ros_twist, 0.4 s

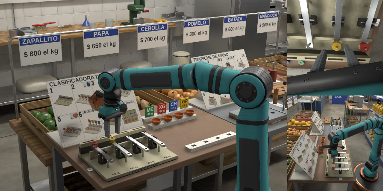R 550 331 102, 0 1 -100, -40 92 0, 46. Camera -842 872 767, 85 -42 -32, -44 -90 0

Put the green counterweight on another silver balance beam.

twist: {linear: {x: 0.129, y: -0.130, z: 0.028}, angular: {x: -0.01, y: 0.00, z: 1.05}}
gripper: {position: 0.046}
